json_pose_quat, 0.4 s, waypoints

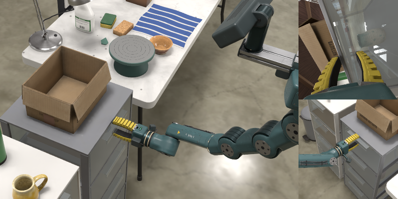R 641 -97 188, 100 -1 -2, -2 0 -100, 46. Camera 114 1011 1557, 24 -67 -70, -91 -40 8
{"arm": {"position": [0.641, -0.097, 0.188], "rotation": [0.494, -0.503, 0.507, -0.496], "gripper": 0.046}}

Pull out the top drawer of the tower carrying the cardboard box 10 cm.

{"arm": {"gripper": 0.000}}
